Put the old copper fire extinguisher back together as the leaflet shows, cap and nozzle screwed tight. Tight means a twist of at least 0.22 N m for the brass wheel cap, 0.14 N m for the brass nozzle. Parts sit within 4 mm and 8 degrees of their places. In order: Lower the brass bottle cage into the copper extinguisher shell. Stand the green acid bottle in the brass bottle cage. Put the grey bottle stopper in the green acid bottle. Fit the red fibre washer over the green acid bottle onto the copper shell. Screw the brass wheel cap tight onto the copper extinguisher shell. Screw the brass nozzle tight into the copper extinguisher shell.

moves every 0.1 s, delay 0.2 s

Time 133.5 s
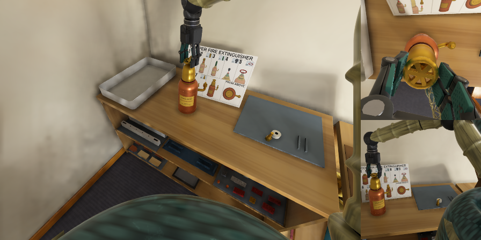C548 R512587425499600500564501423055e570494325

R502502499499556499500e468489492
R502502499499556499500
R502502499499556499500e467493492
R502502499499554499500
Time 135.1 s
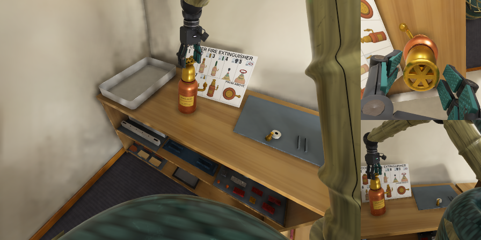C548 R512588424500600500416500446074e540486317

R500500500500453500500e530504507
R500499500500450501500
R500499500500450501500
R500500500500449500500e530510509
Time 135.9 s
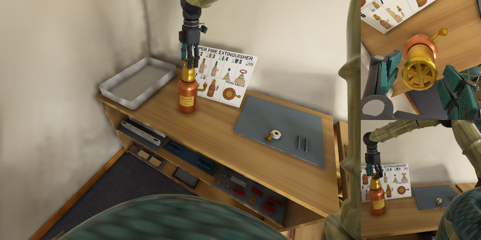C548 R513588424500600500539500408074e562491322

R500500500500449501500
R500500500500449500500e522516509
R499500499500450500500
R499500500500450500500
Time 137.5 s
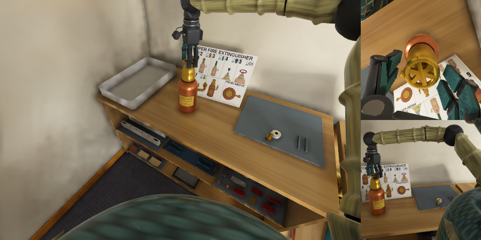C548 R513588425500600500469500595074e592517335

hold
hold
R500499500500500500471
hold
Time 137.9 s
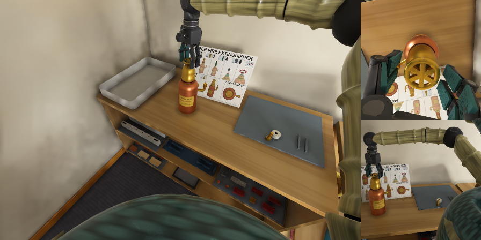C548 R512588424500600500447500584074e593521336

hold
hold
hold
hold
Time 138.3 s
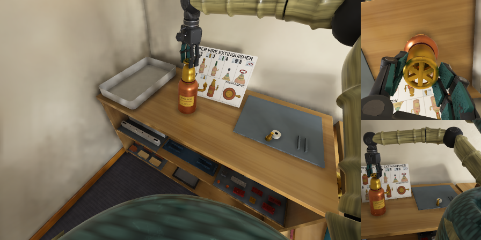C548 R513588425500600500446500584056e593521336

R501500499500503500500
R501500499500516500500
R501500499500530500500
R501500499500542500500e495489495
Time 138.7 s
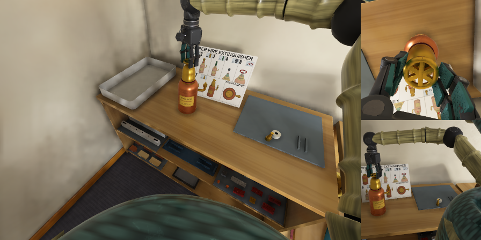C548 R513588425500600500450500587056e593521336

R501500499500549500500
R501500499500553500500e491484494
R501500499500555499500
R501500499500556499500e487482494
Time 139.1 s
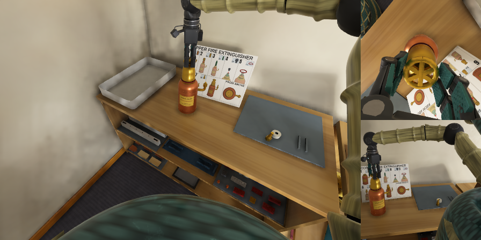C548 R513588425499600500512500599056e591515334

R501500499500555499500
R501501500500555500500e485483493
R500501500500555499500
R501501500500556499500e482482493
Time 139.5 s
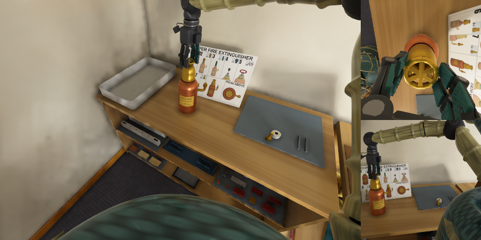C548 R512588424500600500581500558056e585508332

R501501500500556499500
R501501500500555499500
R501501500500555499500e476484491
R502501500499556499500
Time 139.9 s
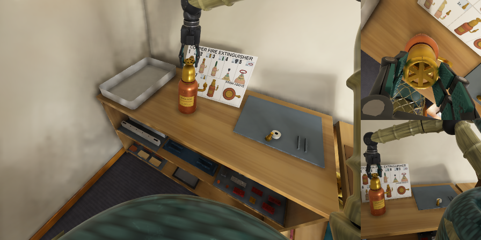C548 R512588424499600500598501479056e578501328

R502501500499555499500e474485492
R502501500499555498500
R503501500499555498500e470487491
R503501499499555498500
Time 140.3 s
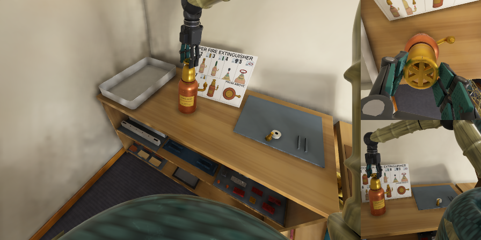C548 R512588425498600500550501414056e568494324

R503501499499555499500e468490491
R502501499499555499500
R501502500499554499500e467494493
R501502500499548499500
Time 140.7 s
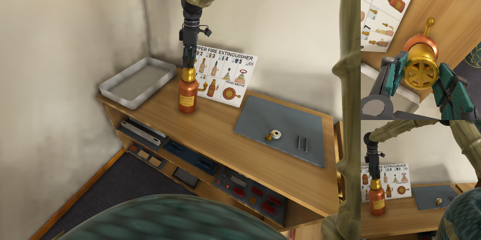C548 R513588425499600501470500405056e555488320

R501501499499539499518
R502501499500525499500
R501500499500512499500e493499498
R500500500
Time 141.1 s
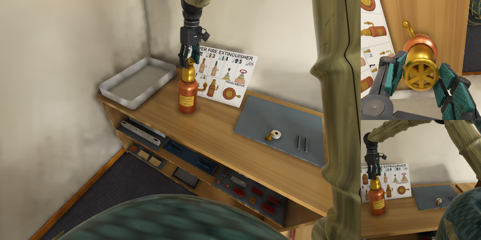C548 R513588425499600500418499442067e543486317

hold
hold
hold
R500499499500485500500
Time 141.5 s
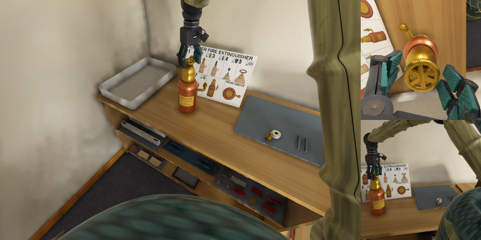C548 R513588425500600500415500447074e541486317

R500499500500469500500
R500500500500458500500e527504507
R500500500500450500500
R500500500500446501500
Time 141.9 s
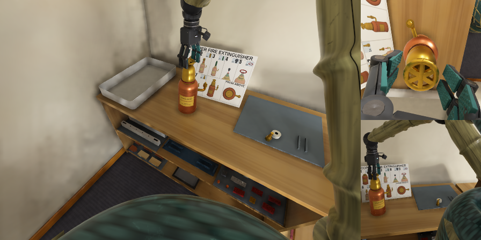C548 R513588425500600500429500430074e544486318

R499500500500446501500e533510509
R499500499500446500500
R500500500500446500500e530512509
R500500500500446501500
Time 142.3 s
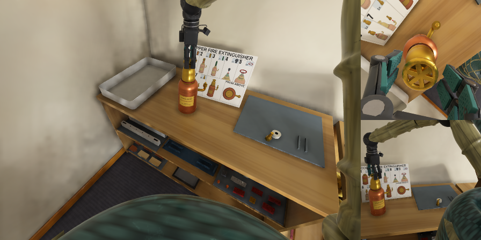C548 R512588425500600500510500400074e558489322

R501500500500447501500
R500500499500447500500e525516509
R499499500500446500500
R499500500500446500500e522518509
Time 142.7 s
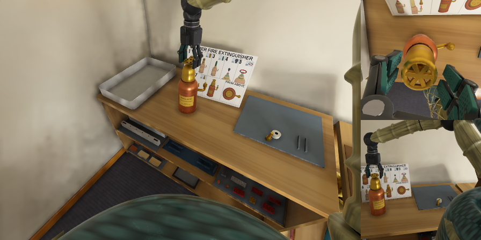C548 R513588424500600500579500439074e570495325

R499500500500446500500
R500500500500446500500e519518508
R500500500500446500500
R500500500500446500500e517519508
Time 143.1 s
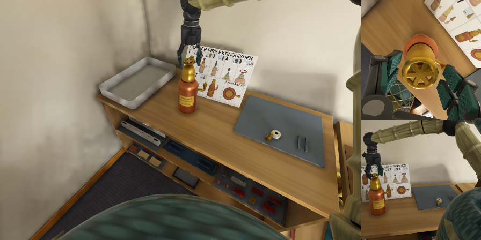C548 R512588425500600500599500517074e579502329

R499500499500446500500
R500500500500447500500
R499500500500447500500e512518507
R499500500500446500500
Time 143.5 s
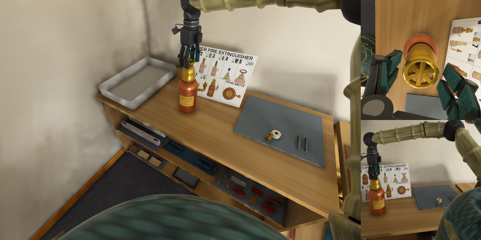C548 R513588424500600500554500584074e587510332

R500501500500446500500e511518507
R499500499500446501500
R499500499500446500500e509517506
R500499500500447500500
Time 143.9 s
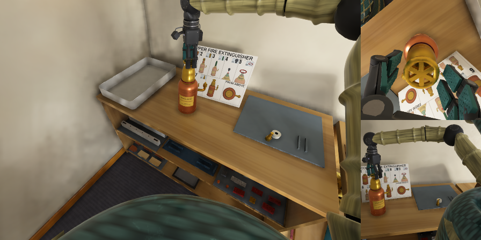C548 R512588424500600500476500597074e592517335

R500500500500449500500e506515505
R500500500500449500500
R500501500500449500500e505514504
R499499500500455500500
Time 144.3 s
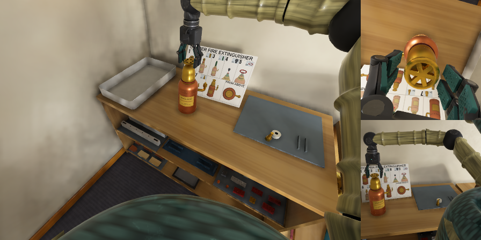C548 R513588424500600500414500551074e595524338

R500500500500464500471e503510503
R500500500500477500500
R500500499500490500500
hold
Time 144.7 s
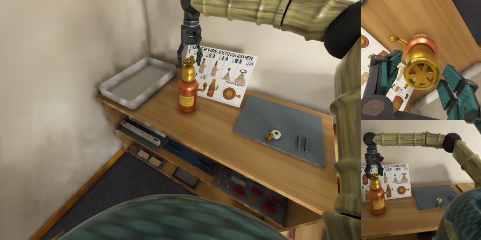C548 R513588425500600500400500491071e597529339

R500500500500500500500
hold
R501500499
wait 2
R500500500500514500500
R501500500500529500500e499494498
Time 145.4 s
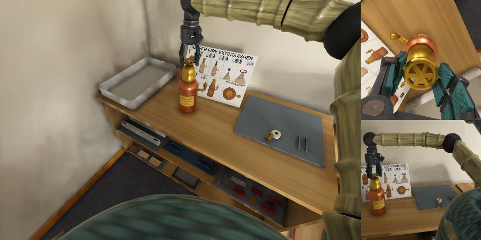C548 R513588424500600500401500486056e597530339

R501501499500541500500
R501501500500548500500e497489496
R500501500500551500500
R501501500499551500500e495487496
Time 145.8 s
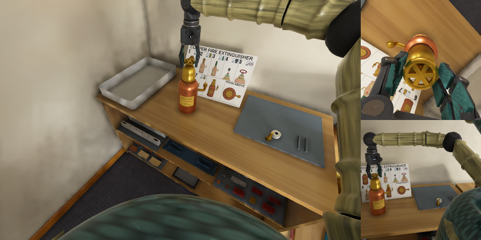C548 R513588425500600500401500514056e596527338

R502502499499552500500
R502502499499551499500e493487496
R500502499499551499500
R501503500499551499500e490487496
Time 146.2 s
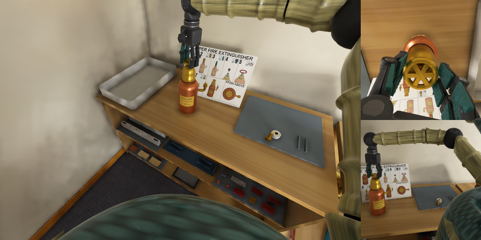C548 R513589425499600500446499584056e594521336

R502503499499552499500
R501503499499552499500e489486495
R500503499499552500500
R501503499499551500500e488485495
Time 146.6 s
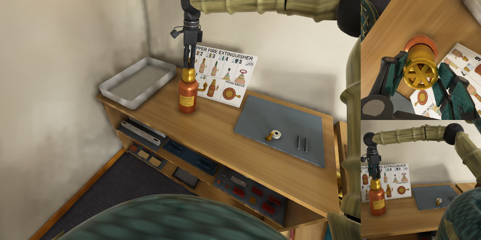C548 R513588425500600501519500598056e590515334

R501504499499551500500
R501504499499551499500e486485494
R501504499499551499500e485486494
R501504499499551499500e484485493
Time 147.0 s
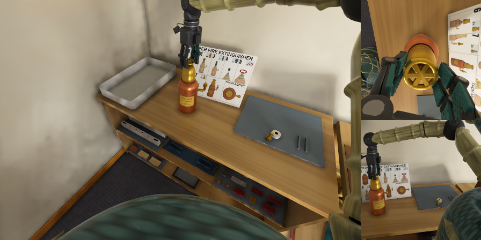C548 R512589425499600500583500556056e585508332

R501504499500552499500e481484493
R501505499500550499500e481484493
R501505499499543499500e481487494
R501505499499536499500e483490495
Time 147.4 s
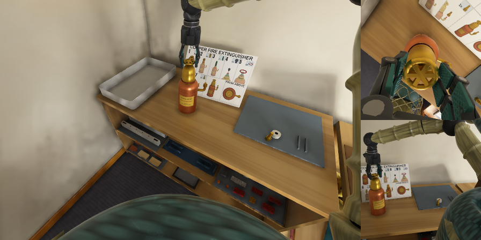C548 R512589425499600500598501483056e578501329

R501505499499525499500
R501505499499516499500
R501505499499512499500
R501505499499511499500
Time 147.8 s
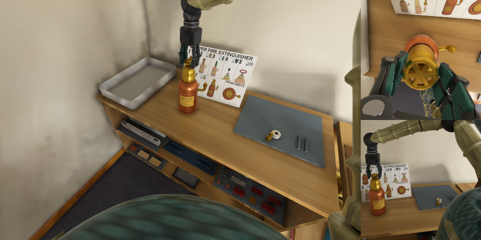C548 R512589425499600501576501435056e572496326

R501505499499511499500
R501505499499511499500
R501505499499511499500
R501505499499511500500e497500500
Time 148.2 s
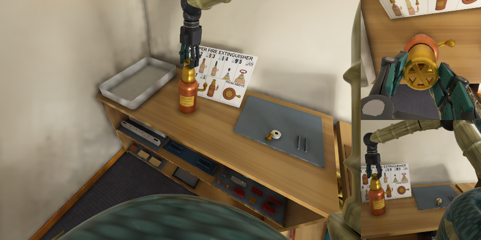C548 R512589425500600501564501423056e569494325

R501505499499511500500e497500500
R501505499499511499500e495499500
R501505499499511499500
R501505499499511499500
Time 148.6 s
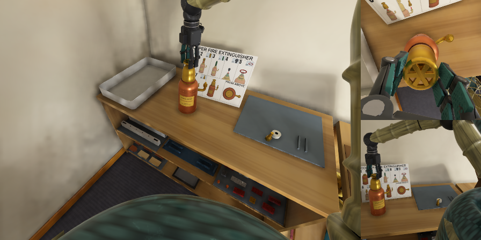C548 R512589425499600500550501414056e567493325

R501505499499512500500
R501505499499511500500
R501505499499511499500
R501505499499511499500
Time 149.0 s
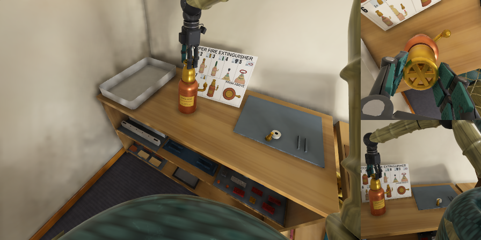C548 R512589425500600501537501407056e565492324

R501505499499512499500
R500500500500498500500
hold
hold
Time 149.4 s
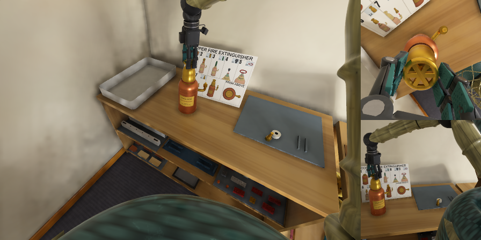C548 R513589425500600500520500402056e562491323

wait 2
R499501500500500500500
R499503500500501500500
R499505500500503500500
R499506500500505500500
R500506500500507500500
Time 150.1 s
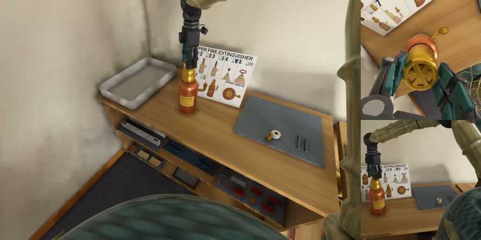C548 R512589425500600500525500403056e562491323

R500506500500508500500
hold
R499505500500505500500
hold
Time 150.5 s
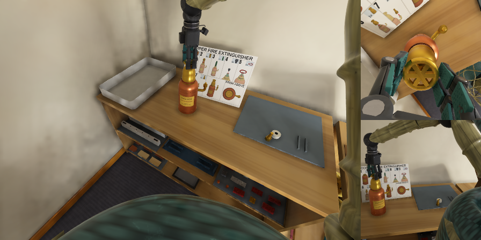C548 R513589425500600501519501402056e561491323

R500505500499504500500
R500505500499504500500
R500505500500504500500
R500505500500504500500
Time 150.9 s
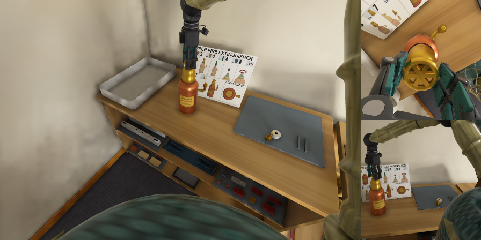C548 R512589425500600501516501401056e561490323

hold
hold
R500500501500500500500
hold
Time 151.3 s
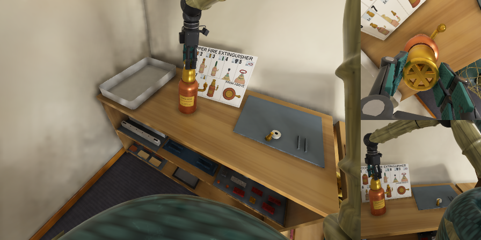C548 R512589425500600501514501401056e560490322

hold
hold
R500500500500500500518
hold
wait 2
